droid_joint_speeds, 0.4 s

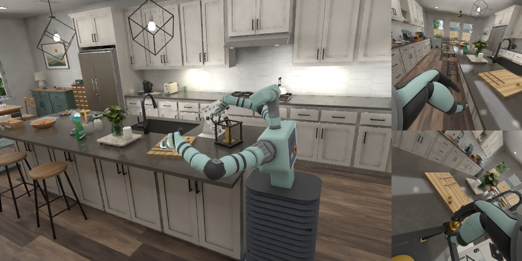R joints 78 81 -54 73 124 -80 10, 591 -411 202, 0 0 -100, 92 40 0, 25, tips 12 21 104, 20 58 105, 6 58 105. L joints 55 88 -31 100 116 -51 69, 561 299 251, 18 -74 -64, -97 -23 0, 13, tips 13 -21 104, 13 -58 106, 6 -37 62. Torso joints 254. Base. Camera -251 1393 786, 47 -82 -31, -87 -48 -6

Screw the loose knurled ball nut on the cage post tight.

[0.20, -0.53, 0.22, -1.13, 0.90, -1.23, -1.38, 0.82, 0.000, 0.014, 0.000, 0.000, -0.011, 0.000, 0.000, -0.012, 0.000, -0.01, 0.01, 0.00, 0.01, 0.00, 0.01, 0.01, 0.84, 0.000, 0.000, 0.000, 0.000, 0.000, 0.000, 0.000, 0.000, 0.000, 0.000, 0.000, 0.000, 0.000]
